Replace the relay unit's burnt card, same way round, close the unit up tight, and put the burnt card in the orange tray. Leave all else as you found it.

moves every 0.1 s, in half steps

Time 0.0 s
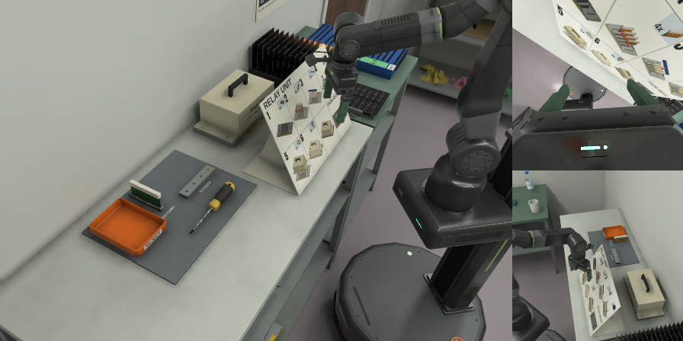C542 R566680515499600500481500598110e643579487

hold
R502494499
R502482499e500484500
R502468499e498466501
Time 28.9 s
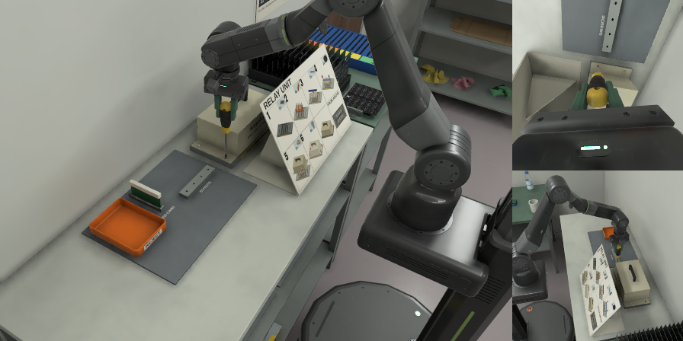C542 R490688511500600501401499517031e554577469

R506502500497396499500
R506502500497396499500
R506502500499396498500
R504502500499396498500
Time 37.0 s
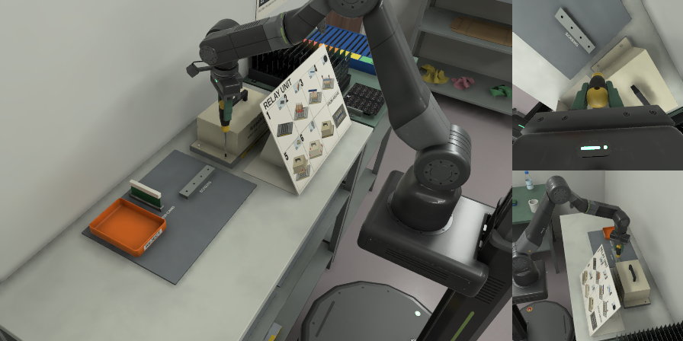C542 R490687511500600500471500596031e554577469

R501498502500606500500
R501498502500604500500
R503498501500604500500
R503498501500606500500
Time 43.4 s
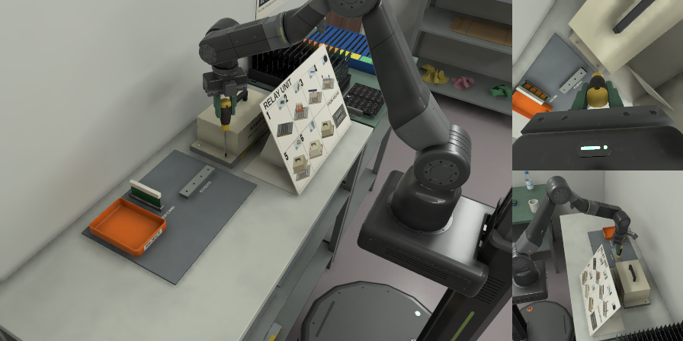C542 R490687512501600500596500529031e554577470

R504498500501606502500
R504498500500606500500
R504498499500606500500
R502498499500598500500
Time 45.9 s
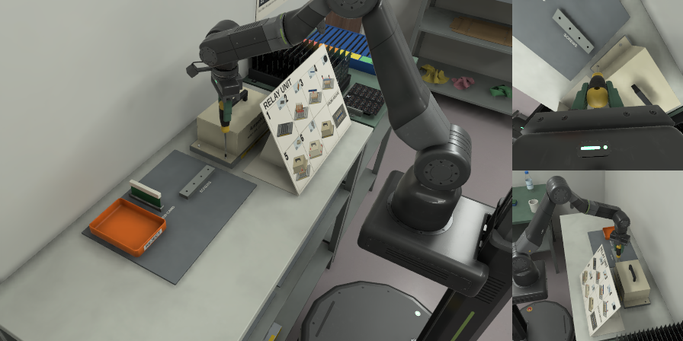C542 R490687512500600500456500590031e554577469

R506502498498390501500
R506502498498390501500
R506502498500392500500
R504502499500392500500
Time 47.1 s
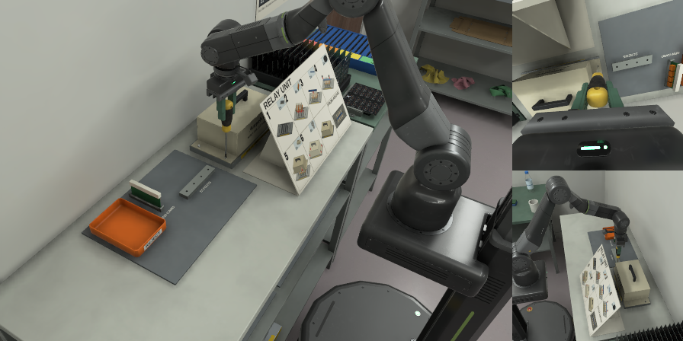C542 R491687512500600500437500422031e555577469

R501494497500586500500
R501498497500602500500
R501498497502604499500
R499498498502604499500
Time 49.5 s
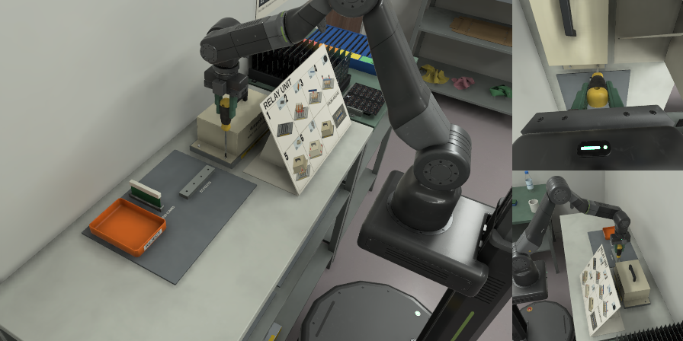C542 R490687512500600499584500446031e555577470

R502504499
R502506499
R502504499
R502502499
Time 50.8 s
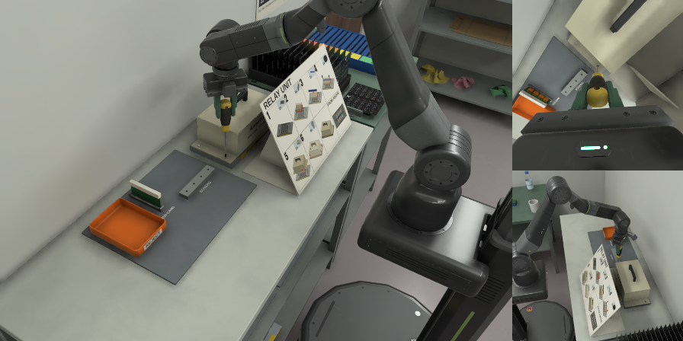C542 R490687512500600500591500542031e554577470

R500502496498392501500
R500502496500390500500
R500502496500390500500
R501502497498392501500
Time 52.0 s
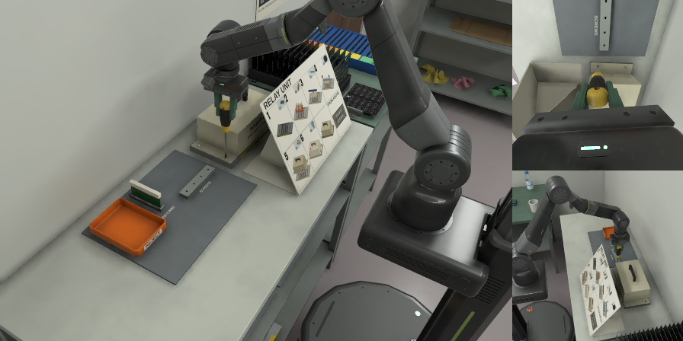C542 R490687511500600500408500540031e554577469

R504502500500392500500
R504502500498392501500
R504502500500390500500
R504502500500390500500
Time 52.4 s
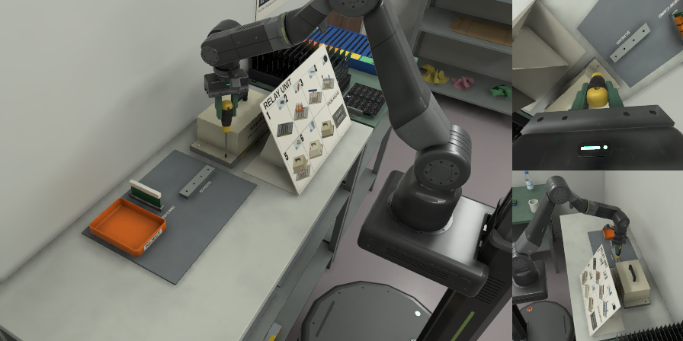C542 R491687512500600500411500453031e555577469

R504502500500400500500
R503496501500444500500
R502492499500496500500
R501490497500548500500
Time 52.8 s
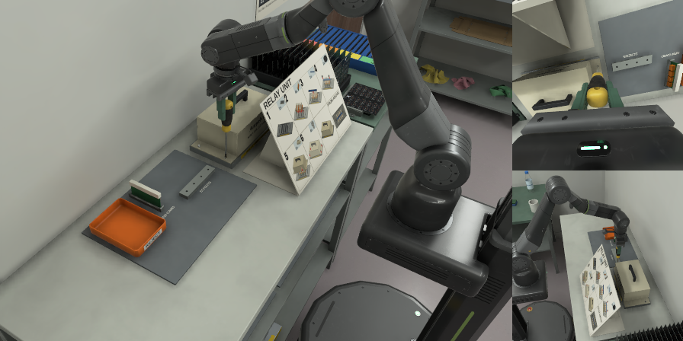C542 R491687512500600500439500420031e555577469

R501494497500586500500
R501498497500602500500
R501500497502604499500
R499498498502604499500
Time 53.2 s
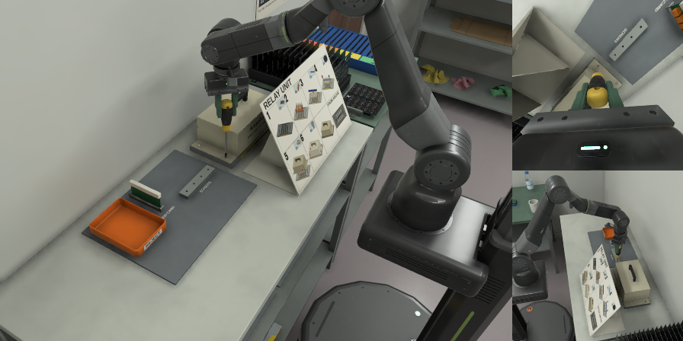C542 R491686511500600500402500480031e555576469

R499498498500606500500
R500498500500606500500
R500498500500606500500
R500498500500606500500
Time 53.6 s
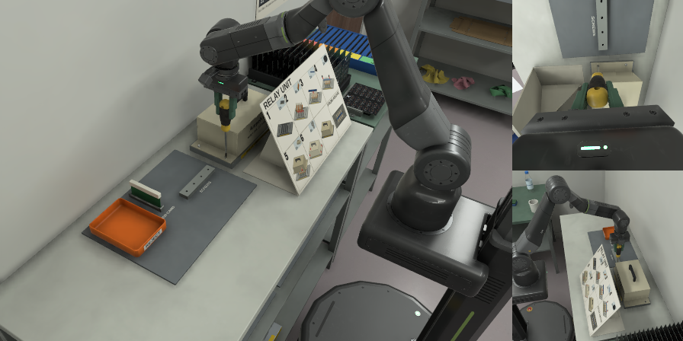C542 R490686511500600500417500556031e555577469

R500498500500604500500
R501498502502604499500
R501498502502606499500
R501498502500606500500
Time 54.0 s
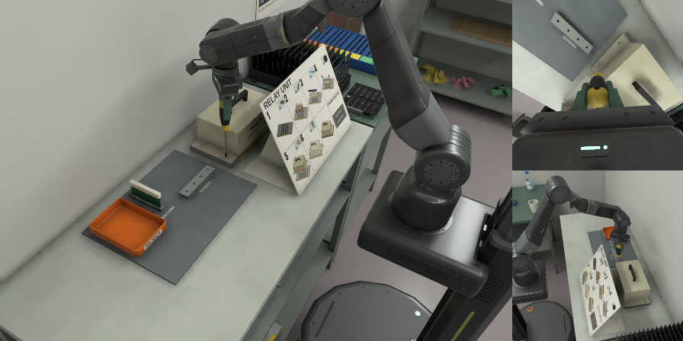C542 R490686512500600500480500598031e554577469

R501498502500606500500
R503498501500606500500
R503498501500604500500
R503498501500604500500
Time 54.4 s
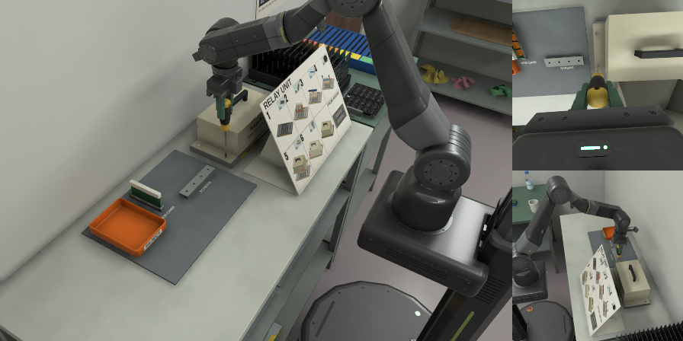C542 R490686512500600500547500588031e554577470

R503498501500606500500
R504498500500606500500
R504498500502604499500
R504498500502604499500
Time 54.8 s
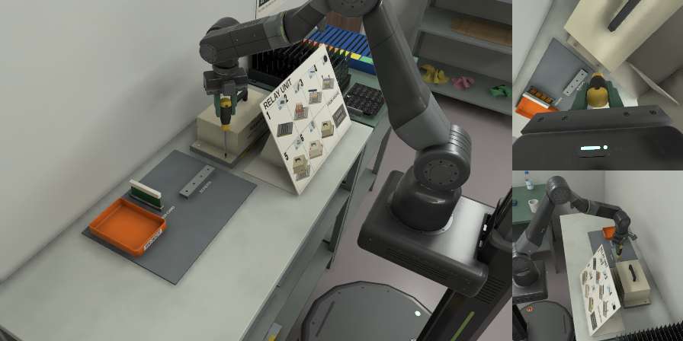C542 R490686512500600499596500529031e554577470

R504498499500606500500
R504498500501606502500
R504498500500598500500
R504500499500562500500
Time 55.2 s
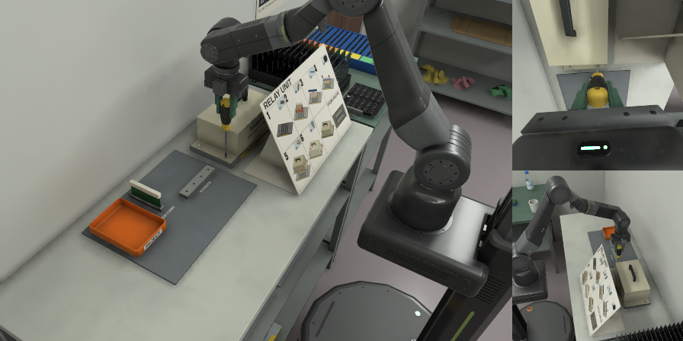C542 R490686513500600500584500446031e555577470

R502504499
R502506499
R502506499500500500500
hold
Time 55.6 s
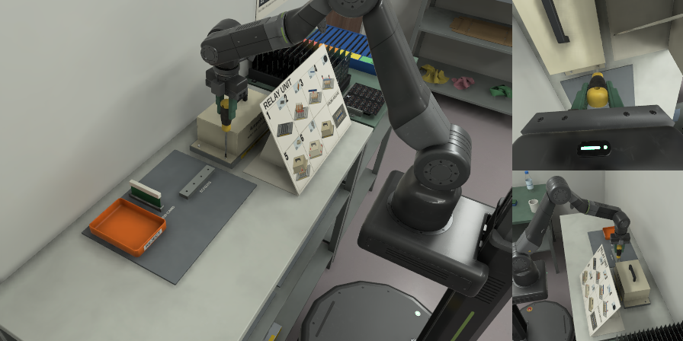C542 R491687513500600500579500438031e554577470

hold
R499502498500456500500
R499502498500412500500
R499502498498394501500
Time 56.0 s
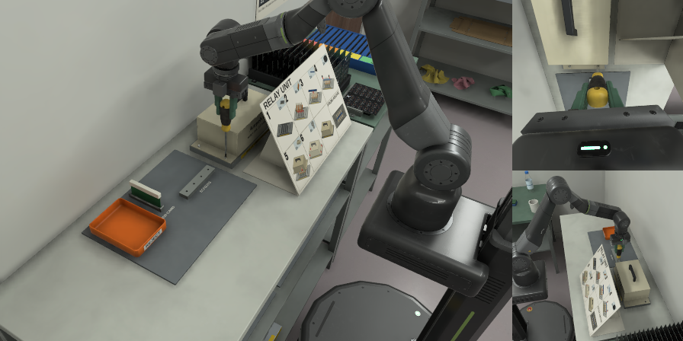C542 R490687513500600500594500465031e554577470

R499502498498392501500
R499502498498390501500
R501502497498390501500
R501502497498392501500
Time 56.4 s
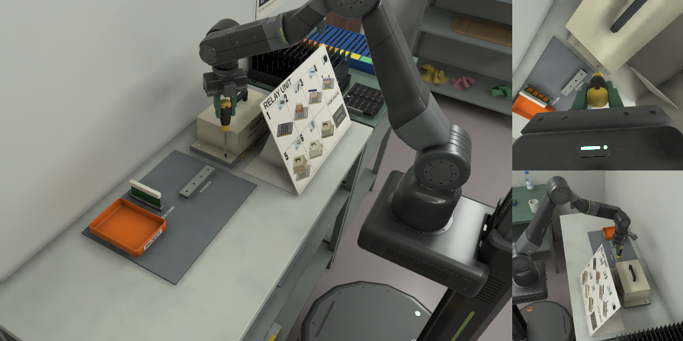C542 R490687513500600500590500543031e554578470

R500502496498392501500
R500502496500392500500
R502502495500390500500
R503502497498390501500
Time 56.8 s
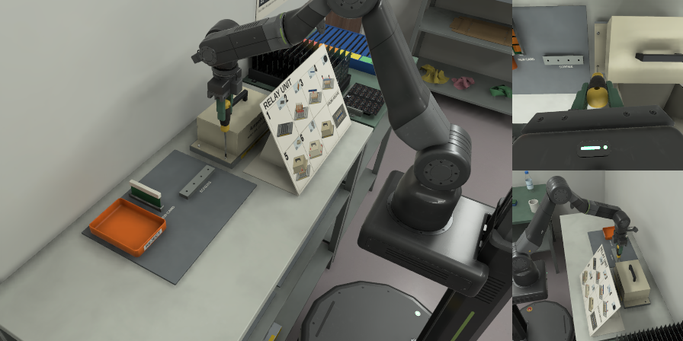C542 R490687512500600501533499594031e554577470

R503502497498392501500
R503502497498392501500
R502502495500392500500
R503502497500392500500
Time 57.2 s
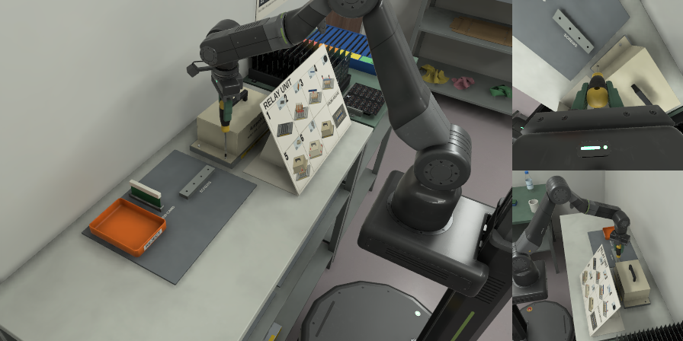C542 R490687512500600500465500594031e554577469

R503502497498390501500
R506502498498390501500
R506502498500392500500
R504502499500392500500
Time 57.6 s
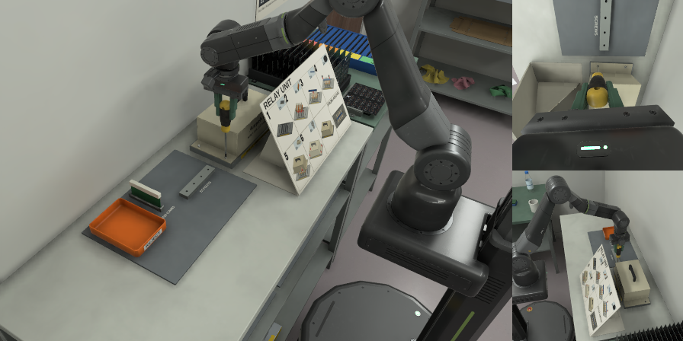C542 R490687511500600500405500531031e555577469

R504502500500390500500
R504502500498390501500
R504502500498392501500
R504502500500392500500
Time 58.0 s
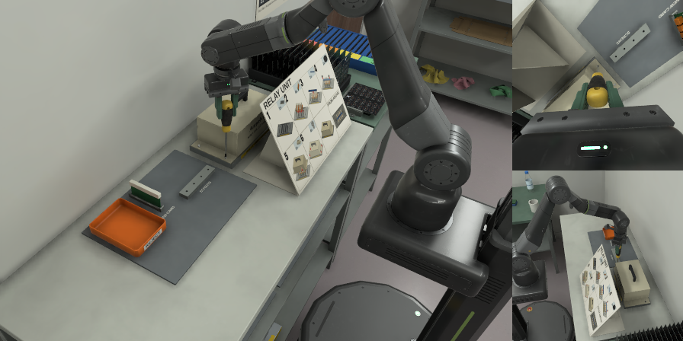C542 R491687512500600500407500462031e555577469

R504502500500400500500
R502496499500444500500
R502492499500496500500
R501490497500548500500
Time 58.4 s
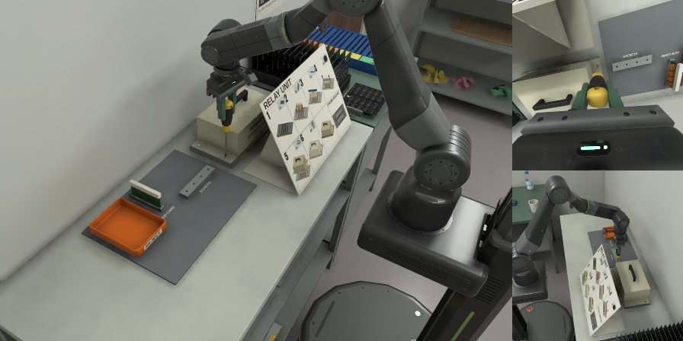C542 R491687512500600500437500422031e555577469

R501494497500586500500
R501498497500602500500
R501500497500604500500
R499498498502604499500
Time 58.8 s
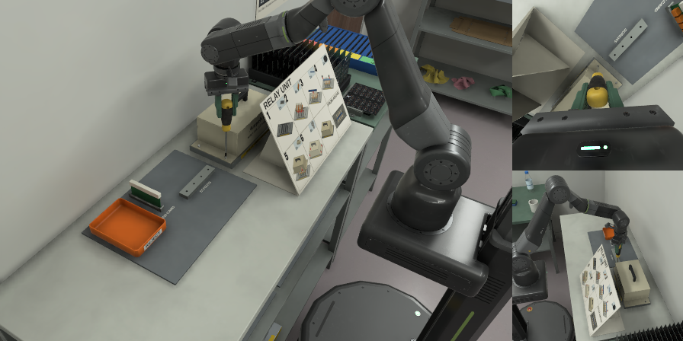C542 R491686511500600500402500481031e555576469

R499498498502604499500
R500498500500606500500
R500498500500606500500
R500498500500606500500
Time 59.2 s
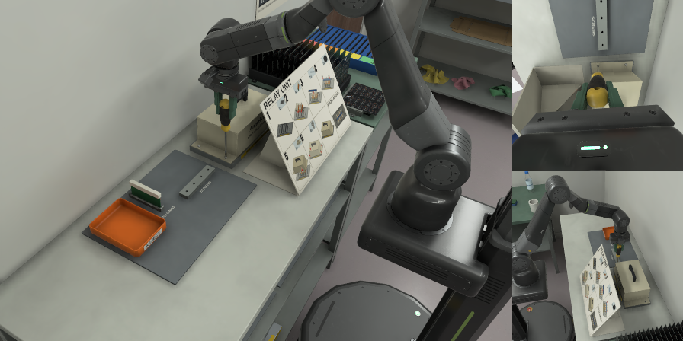C542 R490686511500600500417500556031e555577469

R500498500500604500500
R501498502500604500500
R501498502500606500500
R501498502502606499500
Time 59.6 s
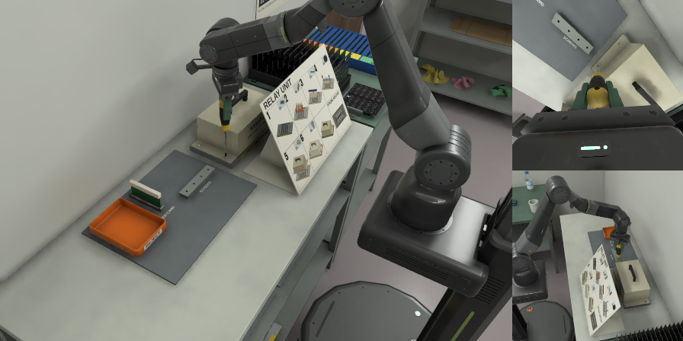C542 R490686512500600500480500598031e554577469

R501498502502606499500
R503498501500606500500
R503498501500604500500
R503498501500604500500
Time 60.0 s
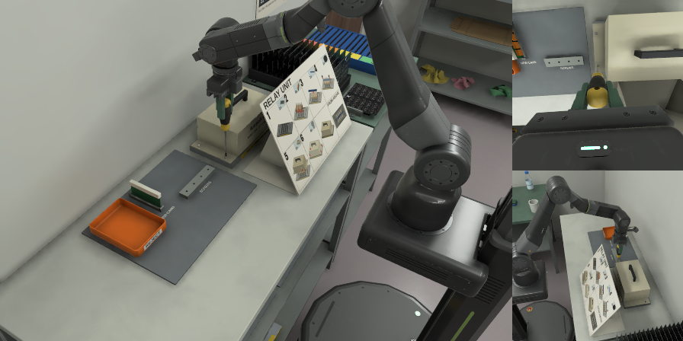C542 R490686512500600500555500583031e554577470

R503498501500606500500
R504498500500606500500
R504498500500606500500
R504498500500606500500
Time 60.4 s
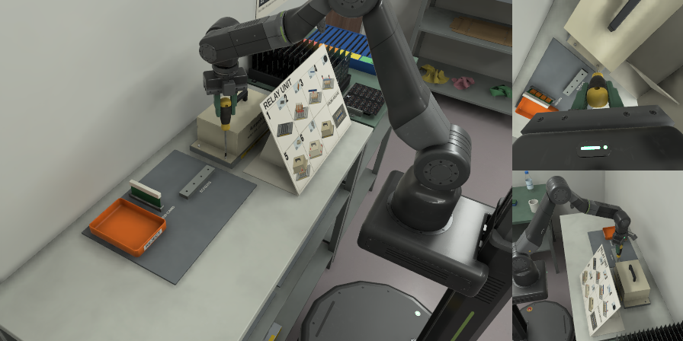C542 R490686512500600500598500519031e554577470

R504498500502604499500
R504498500502604499500
R504498499501598502500
R504502499501562502500
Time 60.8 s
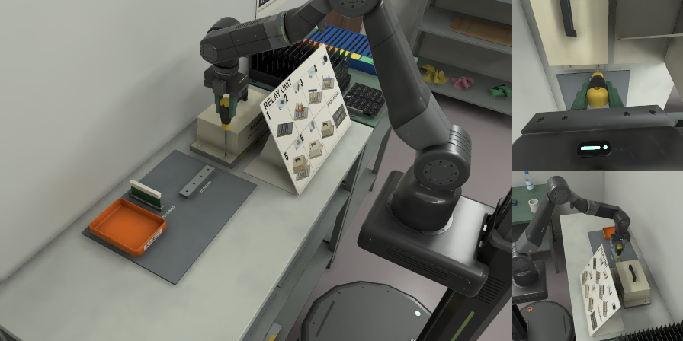C542 R490686513500600500584500446031e555577470

R502504499500522500500
R502504499500504500500
R502504499
hold
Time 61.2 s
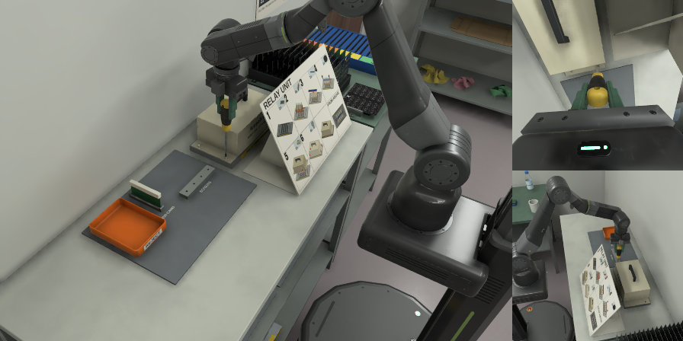C542 R491687513500600500578500438031e555577470

hold
R500502500500456500500
R499502498500410500500
R499502498500392500500
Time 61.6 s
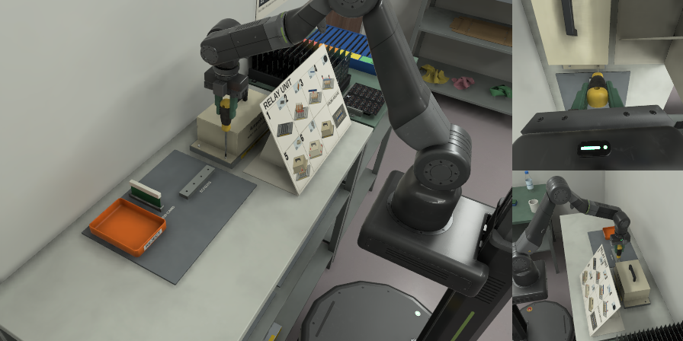C542 R490687513500600500594500465031e554577470

R499502498498392501500
R499502498498392501500
R499502498498392501500
R500502496500390500500
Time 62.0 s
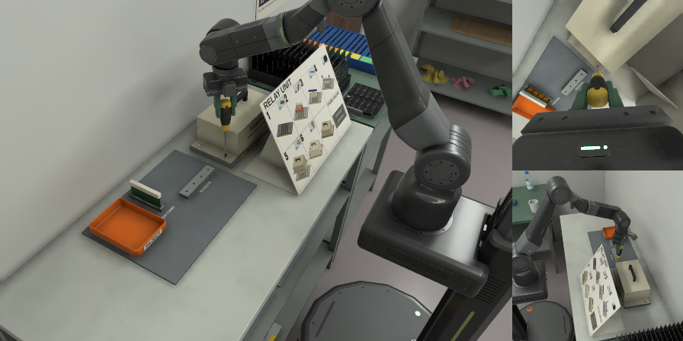C542 R490687513500600500591500542031e554577470

R500502496500390500500
R500502496498392501500
R501502497498392501500
R503502497498390501500
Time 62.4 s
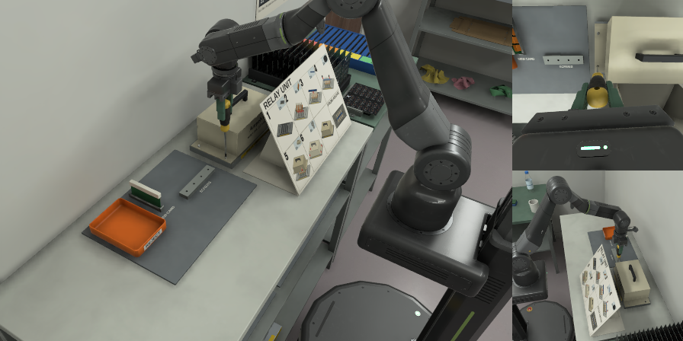C542 R489687512500600500533500594031e554577470

R502502495498390501500
R502502495500392500500
R505502496500392500500
R506502498498392501500
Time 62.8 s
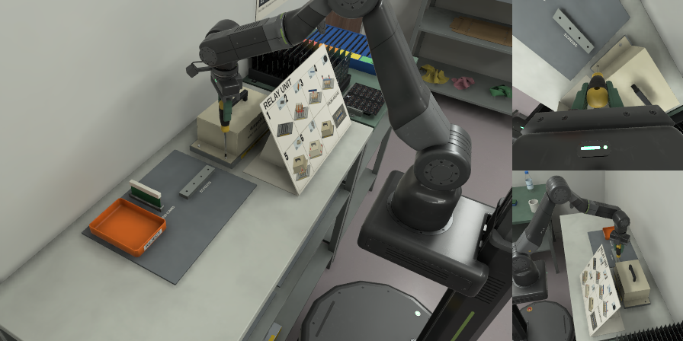C542 R490687511500600501455499589031e554577469

R504502499498390501500
R504502499498390501500
R506502498500392500500
R506502498500392500500
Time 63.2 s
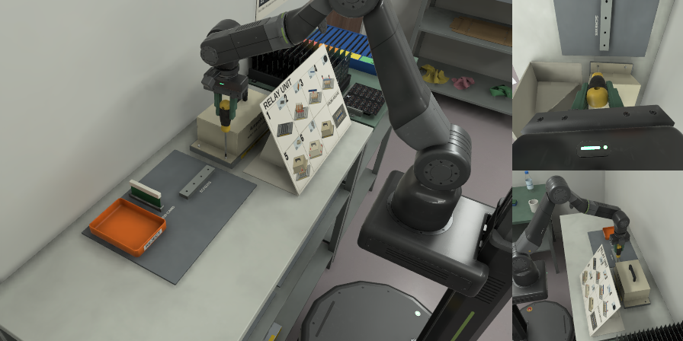C542 R490687511500600500405500530031e555577469

R504502499500398500500
R504502499500434500500
hold
hold
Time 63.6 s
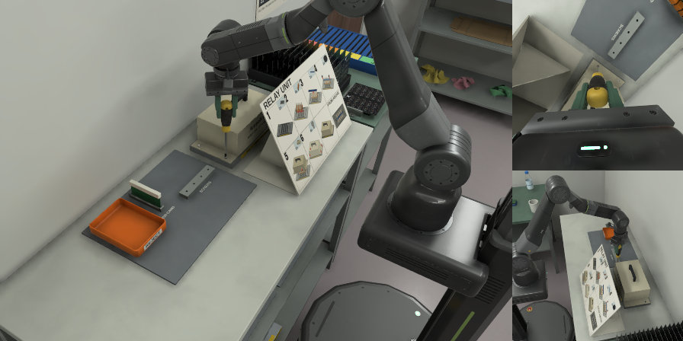C542 R490687511500600500402500482031e555577469

hold
R502494499
R502484499
R502472499
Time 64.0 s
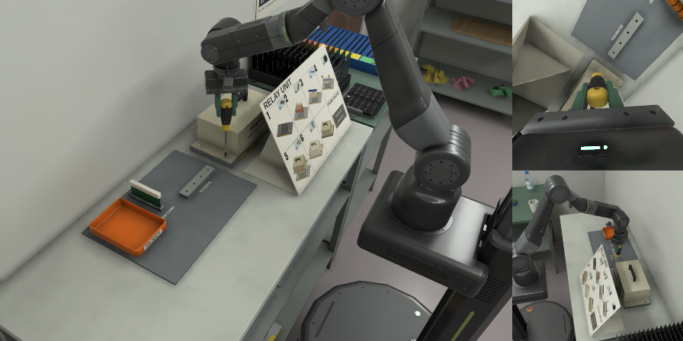C542 R490685511500600500402500482031e555576469

R504464499
R504452499
R503440501
R503420503499506498500
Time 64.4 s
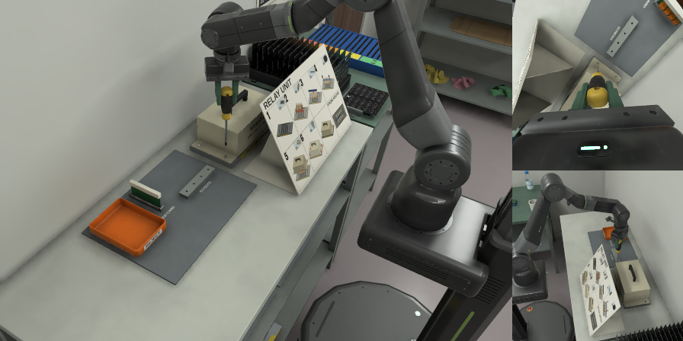C542 R491674511500600500402500483031e559573467

R505410507499518498500
R513434519500550500500
R523468532500582500500
R525490540500600500500
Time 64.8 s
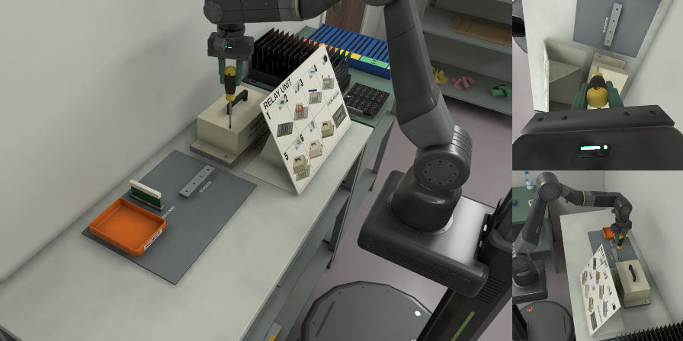C542 R494662516500600500404500527031e564570468

R526496542500604500500
R525498540500606500500
R525498540502606499500
R528500541502604499500
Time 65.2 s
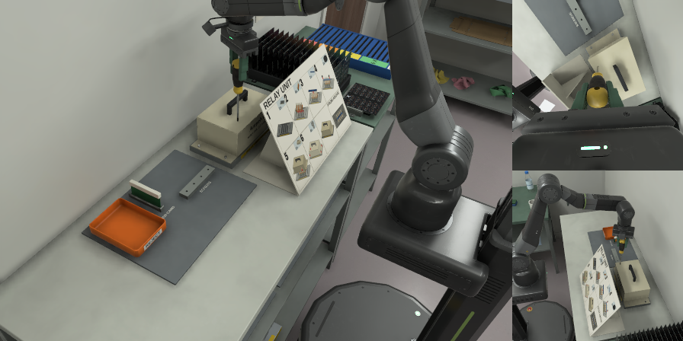C542 R499662525500600500451500587031e566570471

R527500539502604499500
R527498539500606500500
R525498540500606500500
R526498542500606500500
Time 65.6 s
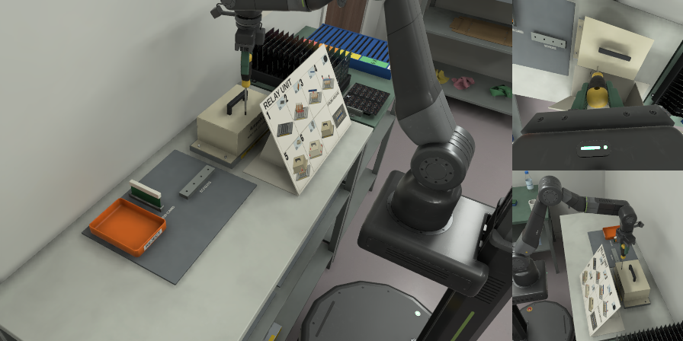C542 R504662534500600500527500596031e568570475

R525498540500606500500
R525498540502606499500
R527498539502606499500
R527498539500604500500
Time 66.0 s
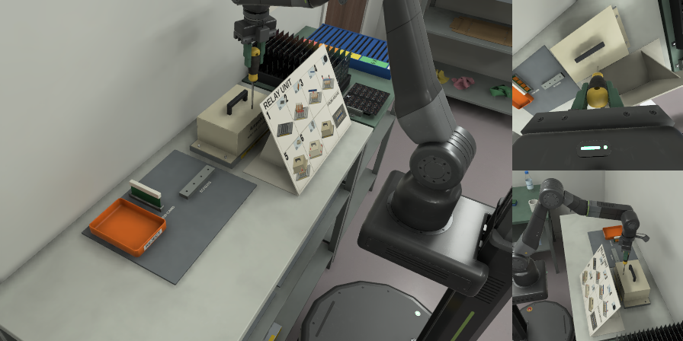C542 R509662543500600500588500548031e569571480

R527498539500604500500
R525498540500606500500
R525498540502606499500
R525498540502606499500
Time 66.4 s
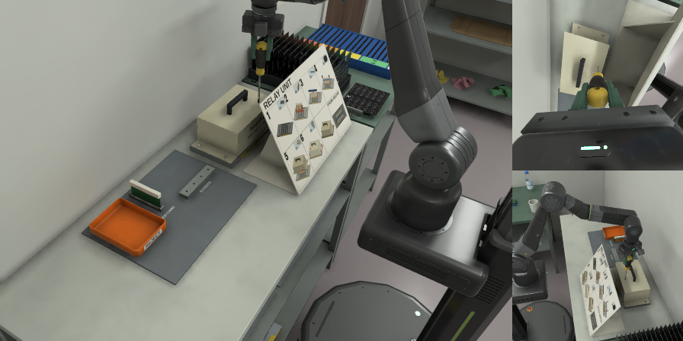C542 R515663552500600500596500472031e570573484

R525498538500606500500
R525498540500606500500
R527498539502606499500
R527498539502606499500
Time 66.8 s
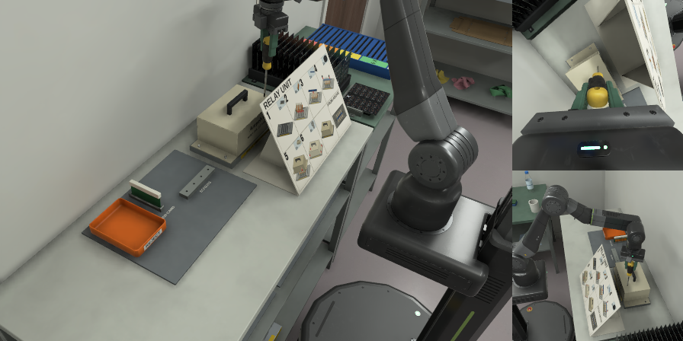C542 R520662561500600500548500412031e571574489

R525498538502606499500
R525498540502604499500
R525500538502602499500
R523514532500590500500
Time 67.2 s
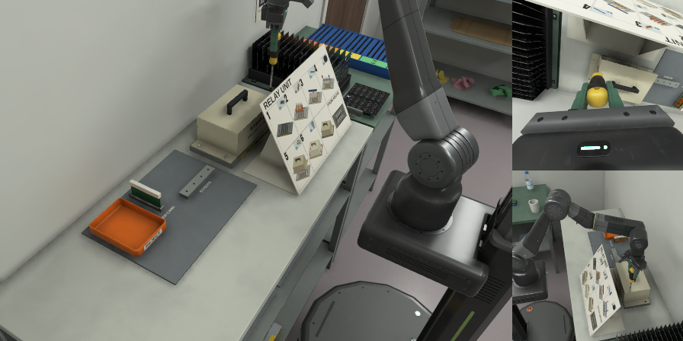C542 R525663569500600500482500402031e572577494

R517532524501570502500
R511560513502540499500
R503578503502516499500
R499568498
